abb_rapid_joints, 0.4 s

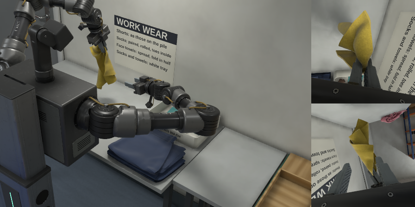R joints 82 47 -91 116 -9 6 80, 530 -42 986, 22 95 -21, -97 23 0, 51. L joints 135 21 -112 102 -72 18 77, 569 162 1085, 37 -2 -93, 93 -5 37, 6. Torso joints 624. Base. Camera -718 -937 1847, 72 44 -54, 55 -84 5
T_ROB_R: MoveAbsJ [81.8,47.1,-91.2,115.8,-9.1,6.5,80.0], vmax, fine, tool0;
T_ROB_R: g_MoveTo 50.8;
T_ROB_L: MoveAbsJ [134.7,21.4,-112.0,101.9,-71.5,18.3,76.8], vmax, fine, tool0;
T_ROB_L: g_MoveTo 6.1;
Set_torso [624.2];
Set_base [0.0,0.0,0.0];

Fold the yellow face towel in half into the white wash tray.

T_ROB_L: g_MoveTo 5.0;
